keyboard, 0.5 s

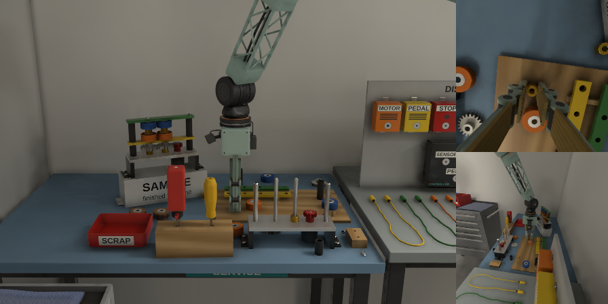R 21 558 1335, 0 100 0, 0 0 100, 20. Camera 563, 0 29 96, 100 0 0

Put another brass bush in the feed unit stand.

> d12 r84 s22 x10
